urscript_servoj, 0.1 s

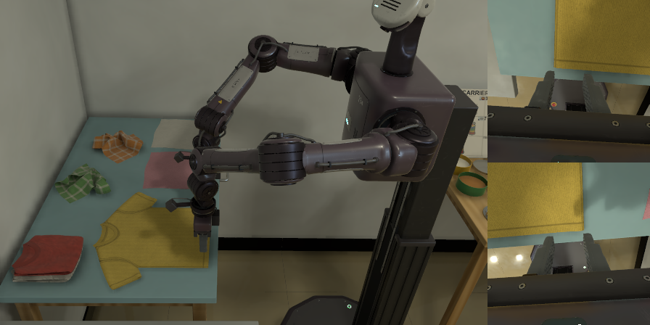R joints 94 17 -122 77 -60 11 -28, 540 -105 942, 0 0 -100, 0 -100 0, 38. L joints 95 17 -123 77 -60 11 -29, 540 110 942, 0 0 -100, 0 -100 0, 37. Torso joints 849. Base. Camera 489 1036 1868, -5 -82 -57, -100 3 4
servoj([1.6484, 0.2912, -2.1345, 1.3380, -1.0542, 0.1851, -0.4923]) # right
rq_move(168) # right
servoj([1.6559, 0.2946, -2.1496, 1.3401, -1.0462, 0.1981, -0.4997]) # left
rq_move(169) # left
set_torso([0.849])
set_base([0.000, 0.000, 0.0000])

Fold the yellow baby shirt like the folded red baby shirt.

servoj([1.6284, 0.2736, -2.1628, 1.3152, -1.0197, 0.1861, -0.4899]) # right
servoj([1.6239, 0.2837, -2.1623, 1.3084, -1.0229, 0.1897, -0.5116]) # left
set_base([0.000, 0.000, -0.0002])
